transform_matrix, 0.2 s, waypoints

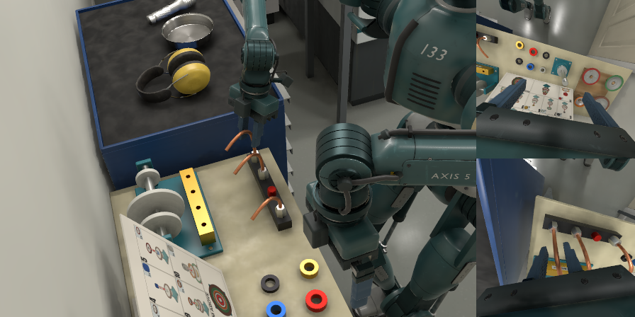R 402 -174 109, 22 10 -97, -43 90 -1, 30. L 442 344 339, 0 0 -100, 0 100 0, 110. Base. Camera 653 725 997, -16 -68 -71, -94 33 -10
right matrix: -0.874 -0.434 0.217 0.402 -0.423 0.901 0.098 -0.174 -0.238 -0.006 -0.971 0.109; gripper: 0.030
left matrix: -1.000 0.000 0.000 0.442 0.000 1.000 0.000 0.344 0.000 0.000 -1.000 0.339; gripper: 0.110
base: 0.000 0.000 0.000

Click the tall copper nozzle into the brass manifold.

right matrix: -0.874 -0.434 0.219 0.401 -0.423 0.901 0.098 -0.174 -0.240 -0.007 -0.971 0.077
